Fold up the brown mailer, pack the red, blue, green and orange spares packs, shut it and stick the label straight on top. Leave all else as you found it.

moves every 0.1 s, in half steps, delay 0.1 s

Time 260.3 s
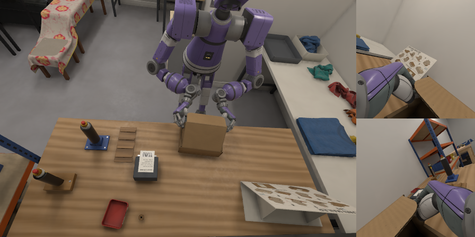C556 R528695368525539411408482466000t519540624i523556627m504551624r488548620e483683468 L585696364463539416414519547000t518461624i519445626m503451626r489455620e645680454

Rt500526488 L496506498504502502500t500502500i499499500m499498500r500497500
Li500498499m500497499r500496500
Lt499505500i500494500m499494500r500493501
Lt498511500i501489498m499483500r498481503
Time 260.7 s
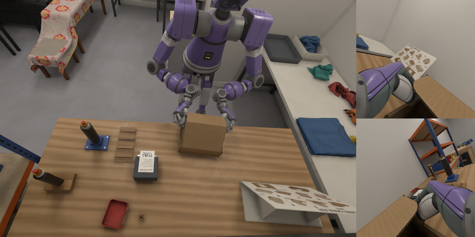C556 R528696368525539411408482466000t519540624i522555627m504551624r488548620e483683468 L585696364462540417414517548004t518463624i518442626m501448625r489452620e645680453

Lt498511500i501489498m501484499r499484502
Lt498506501i503494499m503489499r500491500
Lt499501501i502500501m503498500r500496499
Lm502502501
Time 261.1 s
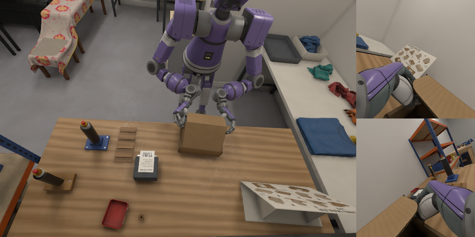C556 R528696368525539411408482466000t519540624i522555627m504551624r489548620e483683468 L585696364462540417414517548028t516474624i520431625m503431625r488436622e645680453

Li500502500
L502500499r500499500
L503500498
Rt499526487
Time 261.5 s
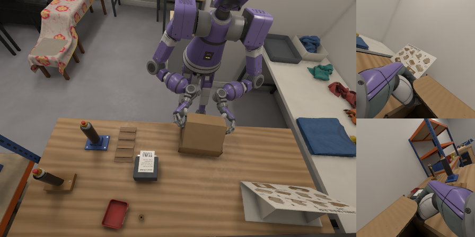C556 R528696368525539411408482466000t519540624i522555627m504551624r488548620e483683468 L585696364462540417414517548025t516473625i521433625m504433626r487434622e645680453

hold
L502500499
hold
L502500499
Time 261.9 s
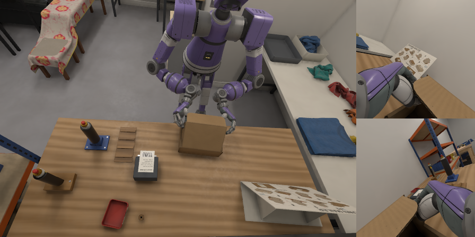C556 R528696368525539411408482466000t519540624i522555627m504551625r489548620e483683468 L585696364462540417414517548025t516473625i521433625m504433626r487433622e646680453

L503500500
L506508518
L510516540
L512522553e519498533
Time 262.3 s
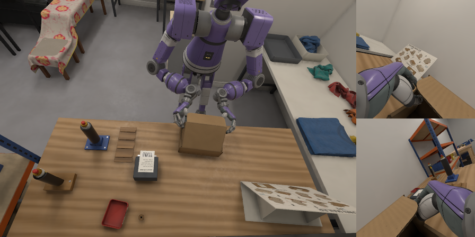C556 R528696368525539411408482466000t519540624i522555627m504551625r489548620e483683468 L587698368462540417414517548025t516473625i521433625m504433626r487433622e647680457

L515518554500500497500t499501499i500499500m500499499r500498500e524494529
L525498536504510489500t499503499i500497500m500497499r500497500
L535470514508520481500m500497500
L540454503512524476500t500502500
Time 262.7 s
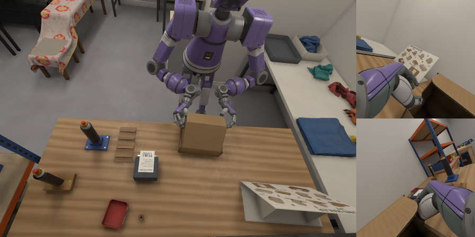C556 R528696368525539411408482466000t519540624i522555627m504551625r488548620e483683468 L590698376460544419417521552028t515475624i521431625m504432625r487431622e653678461

L534450499512526473500
L524450492512526473500
L514452482512526473500
L500452473512526473500e533446458
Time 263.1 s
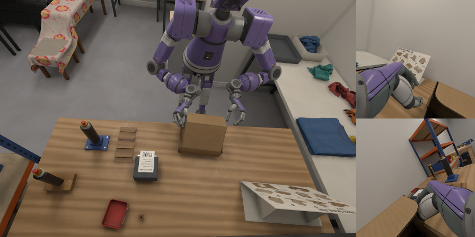C556 R528696368525539411408482466000t519540624i522555627m504551625r488548620e483683468 L597688376456561434436530570031t515476624i521430625m504430625r487431622e669662457

L489450466512526473500
L483452463514524475500
L479454461514526475500
L473458463511526474500
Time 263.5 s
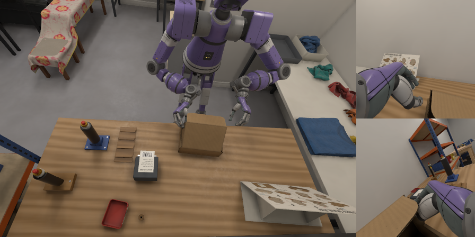C556 R528696368525539411408482466000t519540624i522555627m504551625r488548620e483683468 L594678369458575448456533584031t515476624i521430625m504430625r487431622e672654446

Rt498526487i497479491 L468464464511526474500
L459478468512526473500
L451484471512526473500
L445492473514524475500e460486433
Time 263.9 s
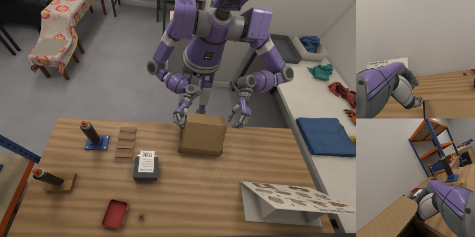C556 R528696368525539411408482466000t519540624i524556627m504551624r488548620e483683468 L586673363465586463479532592031t515476624i521430625m504430625r487430622e667650433

L441496474514526475500e453484430
L439498475512526473500e448484434
L439500478511526474500e445484439
L440498477511526474500
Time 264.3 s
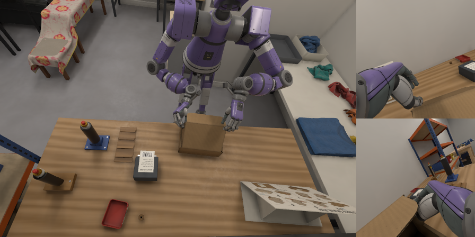C556 R528696368525539411408482466000t519540624i524556627m504551624r489548620e483683468 L573672358476594476502525597031t515476624i521430625m504430625r487430622e656647419

L438500477512526473500
L440502477514524475500
Rt498521490i496483494m500496498 L442508479512524476500
Rt499508497i498494498m500499499 L452532483508520481500
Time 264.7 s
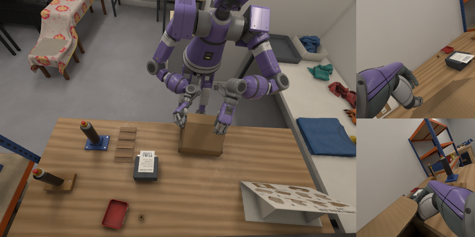C556 R528696368525539411408482466000t519540624i524556627m504551625r488548620e483683468 L561673354492599489524513596031t515476624i521430625m504430625r487430622e642642408

R499506498t500499500i501500500m500501500 L468556487505514486500
Rt500499500i501502500r500502500 L485560494502506493500e482514499
Rt499499500i501506501m500503500r500503500 L495544496
R500504497t499499499i500504500m500503500r500503500 L500524500
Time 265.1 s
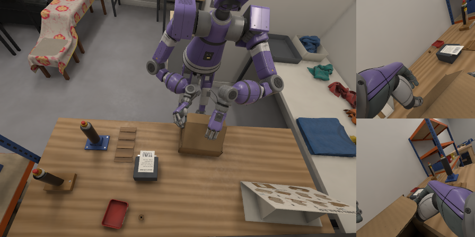C556 R528696368526540412408483465002t520537624i524556627m504552624r489550620e483683468 L557684352498600492531509595031t515476624i521430625m504430625r487430622e637645406

R499502498t498496499i500507499m500507500r500507501
Rt497488500i500512497m500512501r500509500
R499500498t496487501i498514498m500511501r499513501
R499500498t497493501i498506499r499511501
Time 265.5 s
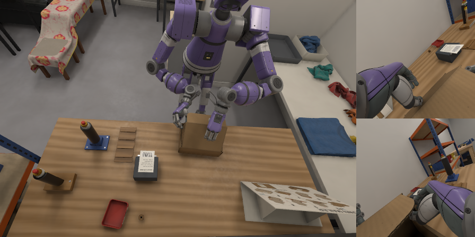C556 R527696368526540412408483465023t517527624i523567625m504563625r488560620e482682468 L557685352497600491531509595030t515475624i521430625m504430625r487430622e637645407

R497500502t498500500i498500500
R497506522t499502500i499497500m500501500
R495516544 Lt500501501
R495522556i500499500
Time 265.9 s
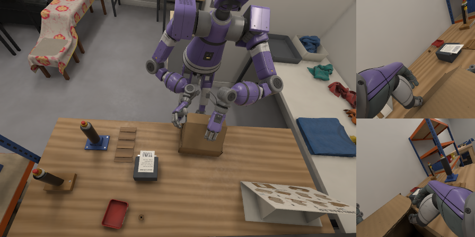C556 R527698373526541412408483465025t515527624i521567626m504566625r488567621e481682472 L557685352497600491531509595030t515475624i521430625m504430625r487430622e637645407

R495520554e483492535 Lt500502501
R496514535
R498506514
hold
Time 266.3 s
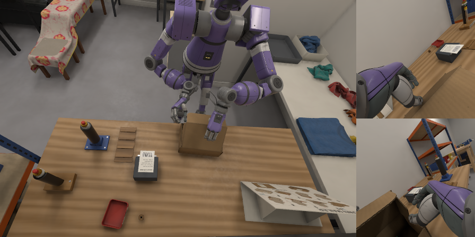C556 R526701380526540412408482465024t515527624i521567625m504566625r488567621e479681477 L557685352497600491531509595030t515475625i521430625m504430625r487430622e637645407

Lt500503500
R500498500500498503500t500502500i500498500m500498500r500498500
R498488507500494513500t500505500i500495500m500495500r500495500 L501500504
R495474514499490526500i500495500m500495500 L503498508500502500500
R493466518498486534500t500504500i500495500m500495500r500495500 L503498508
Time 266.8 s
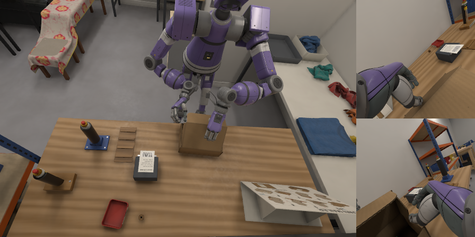C556 R525699381526542413410477462018t515530624i521564626m504563625r488563621e476680477 L557685353497600492531509595031t515476625i521430625m504430625r487430622e637645407

R495464516497484537500t500504500i500495500m500495500r500495500
R493464518497484537500t500504500i500495500m500495500r500495500 Lt501502500
R493466518499484536500t500504500i500494500m500495500r500495500
R495466516499484536500t500504500i500494500m500495500r500495500e461470494
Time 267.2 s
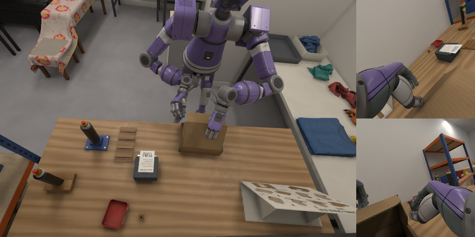C556 R524692385524547415425454453007t515535624i521557626m504557625r488557622e468674478 L557684353497600492532509594031t515476625i521430625m504430625r487430622e638645407

R497466512496486535500t500504500i500494500m500495500r500495500e463470490 Lt501501500
R500468510496486535500t499504500m500496500r500496500
R505472506498484534500t499504500
R511472502499484536500i500498499
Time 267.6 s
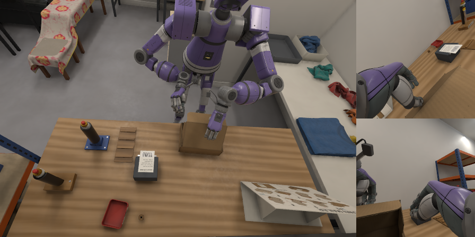C556 R523686387520551417442438448000t515539624i521552626m504552626r487552622e463670476 L558684353497600491532509594031t515477624i521430625m504430625r487430622e638645407

R515474496497484537500t501507498i499495498m500497499
R520478493496484535500t502516494i499490496m500495498 Lt500501500
R526478488496484535500t503520492i499488495m500494497
R531482485498484534500t502510496i499493497m500498498
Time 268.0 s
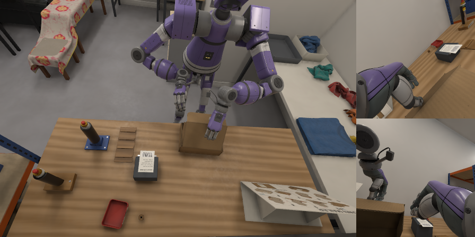C556 R527680387515555418470423443000t515543624i521551626m504549625r487551622e459666473 L557684353497600492532509594031t515476624i521430625m504430625r487430622e638645407

R532484483498486534500t501501500i499497499m500501500
R534486485499486536500t501500499i499498499e502498466
R536490485498484534500e505500466 Lt500501500
R558498484500488523500e532526466 Lt500500501
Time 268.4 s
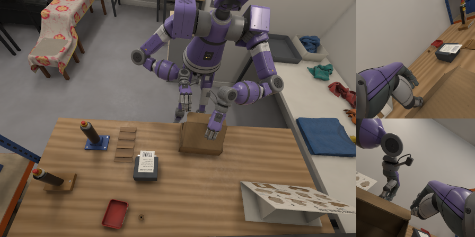C556 R534676383509557418497418443000t514541624i521551626m504550625r487551622e460667466 L557684353497600492532509594031t515476624i521430625m504430625r487430622e638645407

R585506484500494510500e568554464
R604510485e593564464
R603518488e597556470 Lt500501500
R568530491500500500500
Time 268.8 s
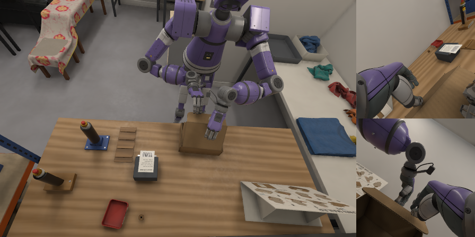C556 R552678380508557418505418443000t515541623i521551625m504550625r487551622e478678459 L557685353497600492532509594030t515475625i521430625m504430625r487430622e638645407

R528540494
R502546493
R497546490
R497542480t500502500
